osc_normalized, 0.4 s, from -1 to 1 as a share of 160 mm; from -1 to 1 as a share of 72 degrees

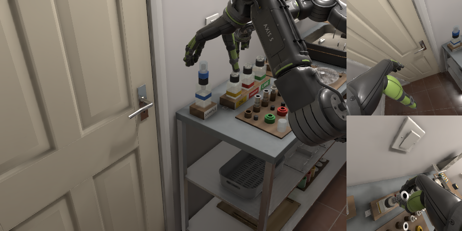R 615 -191 216, 1 -6 -100, 47 -88 6, 14, tips 15 32 124, 24 61 125, 6 61 125, -10 42 56, -22 41 51. L 463 339 442, 0 0 -100, -100 0 0, 96, tips 15 12 123, 21 -106 124, 4 -106 125, -13 -107 122, -28 -104 102. Base. Camera 104 1101 831, 45 -71 -54, -85 -52 -4

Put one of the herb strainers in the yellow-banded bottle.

[0.000, 0.003, -0.090, 0.000, 0.000, 0.000, 0.99, 0.000, 0.000, 0.000, 0.000, 0.000, 0.000, 0.000, 0.000, 0.000, 0.003, 0.007, -0.005, 0.000, 0.000, 0.000, 0.000, 0.000, 0.000, 0.000, 0.000, 0.000, -1.00, 0.000, 0.000, 0.000, 0.000, 0.000, 0.000, 0.000, 0.000, 0.000, 0.000, 0.000, 0.000, 0.000, 0.000, 0.000, 0.000, 0.000, 0.000]
